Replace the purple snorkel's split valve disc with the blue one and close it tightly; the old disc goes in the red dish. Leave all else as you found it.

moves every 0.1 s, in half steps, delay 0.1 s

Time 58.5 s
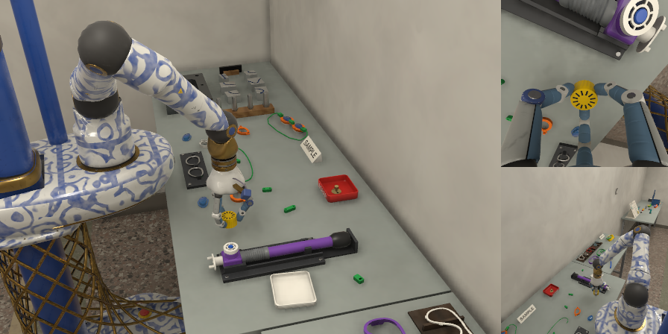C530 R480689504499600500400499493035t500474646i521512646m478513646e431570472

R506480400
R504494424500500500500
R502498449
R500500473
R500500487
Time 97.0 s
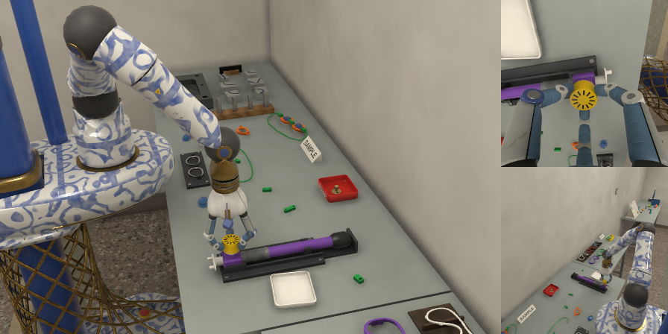C530 R483687477500600500410500544035t500474646i520513646m478513645e428564475

hold
hold
R500478500
R499458504500498500500
R498460521500492500500
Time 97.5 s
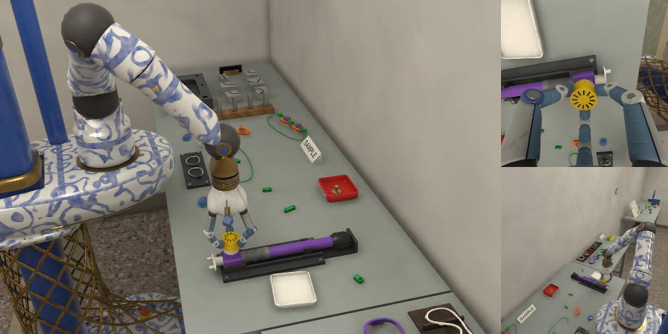C530 R483684477500600500410500544035t500474646i520513646m478513645e427563476

R499474544500486500500e493480519
R497486574500478500500e505480524
R494496598500470500500e521482529
R493514604500466500500e537492527
R495536595500464500500t500525487m529483482
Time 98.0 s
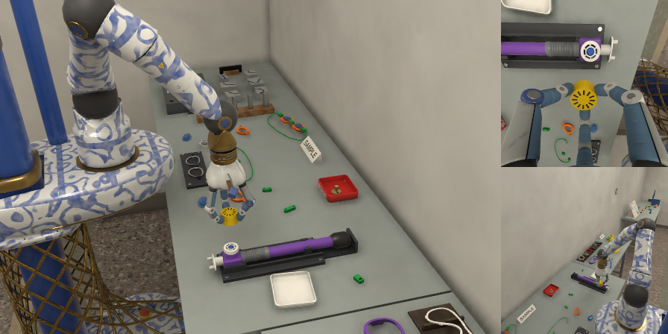C530 R482680496500600499403501525035t500474646i520513646m478513645e427557483

R497564574502464501500
R498582549502466501500
R499576525500474500500
R499558511500484500500
R499538502500492500500
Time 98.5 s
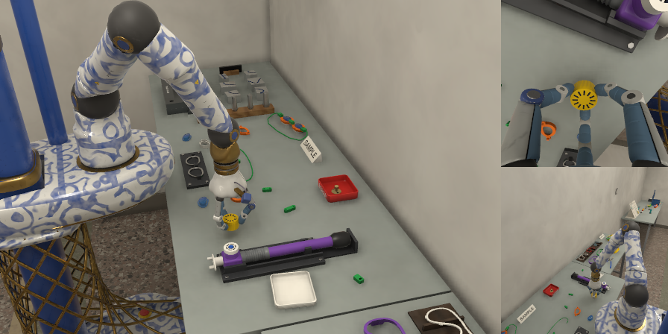C530 R481698511500600500400500496035t500474646i520514646m478514645e445565485

R500520500
R500510500
R498506501t500519492i478487488m522486488
Rt500507498i492495497m508495497
R500502500t500499500i501500500m500500501
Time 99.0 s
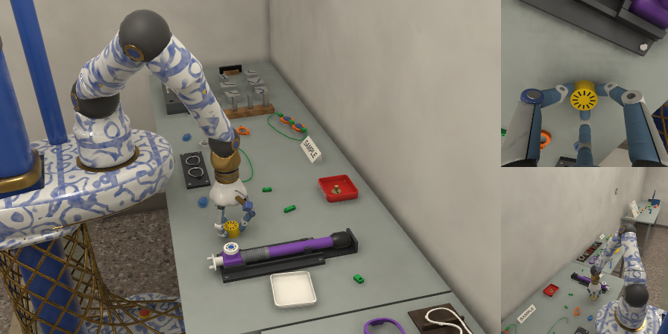C530 R481703511500600500400500494035t500474646i520514646m478514646e450570485

Rt500499500i501500500m499501500
Rt500498500i501500500m499501500
Rt500498500i501500500m499501500
Rt500496500i503502500m497502500
Ri503502500
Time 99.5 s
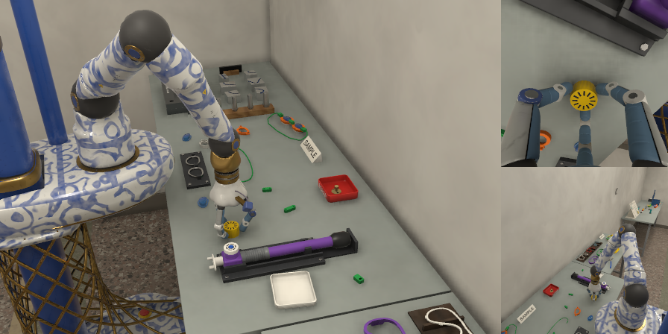C530 R481703511500600500400500494041t500471646i523515646m476515646e450570485

Rt500498500i504502500
R500496500t500499500i504501500m498500500
R500480500m498500500e482488495
R499460496t500501500i499498500m501498500
R501444481t500502500i496497499m503497499
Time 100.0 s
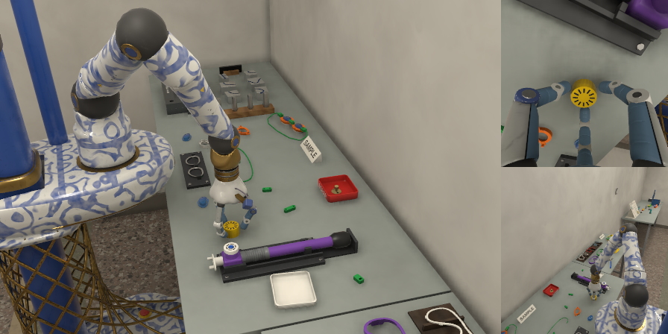C530 R481700511500600500400500494049t500468646i528517646m472516646e448569484

R505436459500502500500t500508498i488492496m512493496
R507444425502504499500t500499500i500499500m500500501
R507460398t500506499i493496498m507496498
R507478391500504500500t500498501i505503502m495503502
R508490406t500499501
